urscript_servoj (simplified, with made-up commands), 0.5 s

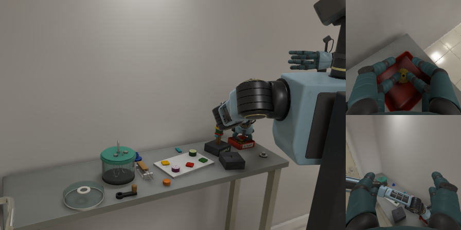R joints 36 42 -11 136 87 -54 86, 419 -50 477, 40 91 -7, 92 -40 2, 112, tips 19 -66 131, 19 66 131, -19 66 131, -19 -66 131. L joints 59 3 -72 46 -144 44 -56, 687 9 39, 61 -19 -77, -30 -95 0, 32, tips 19 24 131, 19 -24 131, -19 -12 131, -19 13 131. Torso joints 776. Base. Camera -729 581 648, 94 -14 -33, -13 -99 5
right: servoj([0.6257, 0.7383, -0.1849, 2.3756, 1.5232, -0.9377, 1.5029])
right: rq_move(0)
right: set_thumb([0.019, -0.066, 0.131])
right: set_index([0.019, 0.066, 0.131])
right: set_middle([-0.019, 0.066, 0.131])
right: set_ring([-0.019, -0.066, 0.131])
left: servoj([1.0304, 0.0597, -1.2487, 0.8001, -2.5164, 0.7684, -0.9851])
left: rq_move(182)
left: set_thumb([0.019, 0.024, 0.131])
left: set_index([0.019, -0.024, 0.131])
left: set_middle([-0.019, -0.012, 0.131])
left: set_ring([-0.019, 0.013, 0.131])
set_torso([0.776])
set_base([0.000, 0.000, 0.0000])

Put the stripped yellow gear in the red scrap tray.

left: servoj([1.0302, 0.0586, -1.2491, 0.7985, -2.5173, 0.7671, -0.9845])
left: rq_move(163)
left: set_thumb([0.019, 0.028, 0.131])
left: set_index([0.019, -0.028, 0.131])
left: set_middle([-0.019, -0.030, 0.131])
left: set_ring([-0.019, 0.031, 0.131])
